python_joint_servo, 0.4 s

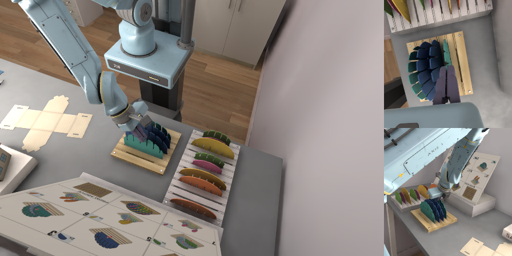R joints 15 50 47 117 -25 13 121, 500 244 889, 6 53 -85, 100 -1 7, 1. Torso joints 531. Camera 779 448 1447, -56 -10 -82, -33 94 11
arm.servo_j([0.268, 0.870, 0.816, 2.043, -0.429, 0.228, 2.119])
arm.gripper.move(0.001)
torso.move(0.531)

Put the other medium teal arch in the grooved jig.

arm.servo_j([0.331, 0.924, 0.863, 2.052, -0.434, 0.205, 2.083])
arm.gripper.move(0.000)
